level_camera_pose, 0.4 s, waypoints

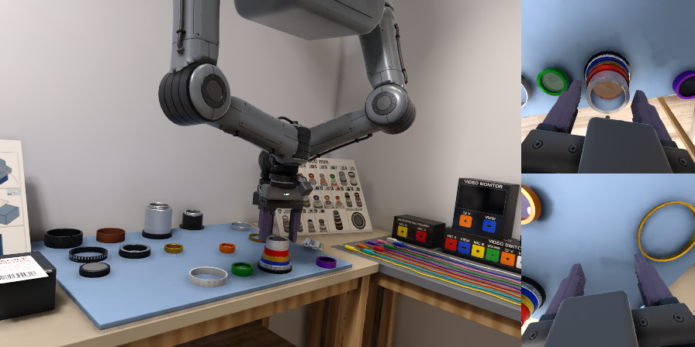R 43 278 1148, 0 100 0, 14 0 99, 67. L 65 241 974, 0 100 0, 94 0 34, 68. Base. Camera 334, 1 10 100, 100 -9 0
R511569537500600500514500599067 L516560494500600500594500534068 B500500500

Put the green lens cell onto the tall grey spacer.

R508566526 L510548480500600499589500546094
